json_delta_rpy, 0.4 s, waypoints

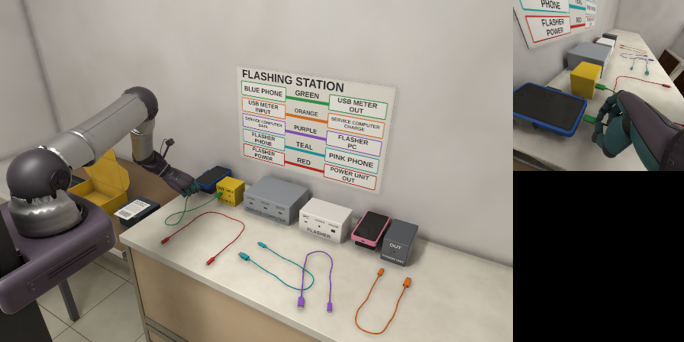R 645 150 967, 47 -5 -88, -3 -100 4, 0, tips 17 39 106, 19 55 108, 7 44 64, -10 42 57, -22 41 52. Base. Camera -261 -749 1723, 73 49 -47, 55 -84 -2

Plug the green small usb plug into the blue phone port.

{"arm": {"position": {"x": 3.6, "y": 0.3, "z": 1.4}, "rotation": {"roll": -0.1, "pitch": 0.1, "yaw": 0.0}, "thumb": {"thumb_x": 1.9, "thumb_y": 8.5, "thumb_z": -4.6}, "index": {"index_x": 1.2, "index_y": -7.5, "index_z": -4.5}, "middle": {"middle_x": 0.0, "middle_y": 1.0, "middle_z": -1.0}, "ring": {"ring_x": 0.0, "ring_y": 1.3, "ring_z": -1.3}, "little": {"little_x": 0.2, "little_y": 0.0, "little_z": -0.5}}}
